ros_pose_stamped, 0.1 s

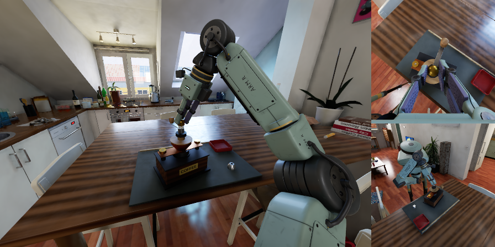R 654 129 229, 20 43 -88, 90 -43 0, 25. Base. Head 13 19. Camera 247 21 352, 92 21 -33, 22 -97 0
pose: {position: {x: 0.6537, y: 0.1286, z: 0.2290}, orientation: {x: -0.819, y: -0.519, z: -0.206, w: 0.133}}
gripper: {position: 0.0253}
base: {forward: 0.0000, left: 0.0000, turn_left: 0.000}
head: {pan: 0.226, tilt: 0.331}

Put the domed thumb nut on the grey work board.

pose: {position: {x: 0.6553, y: 0.1289, z: 0.2325}, orientation: {x: -0.679, y: -0.691, z: -0.174, w: 0.180}}
gripper: {position: 0.0158}
base: {forward: 0.0000, left: 0.0001, turn_left: 0.000}
